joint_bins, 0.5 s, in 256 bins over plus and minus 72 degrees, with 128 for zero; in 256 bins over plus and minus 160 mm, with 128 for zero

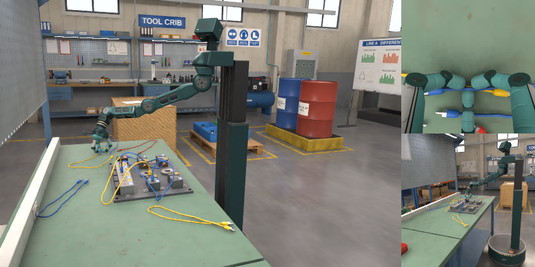R joints 25 59 26 39 -72 103, 652 -189 848, 1 0 -100, -72 -69 -1, 11, tips 0 -14 136, 12 7 136, -12 7 137. Torso joints 646. Base. Camera 682 1664 1414, -33 -91 -24, -94 33 2

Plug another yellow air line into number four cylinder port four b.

128 129 126 128 129 127 0 128 129 127 127 127 128 129 127 127 128 128 128 128
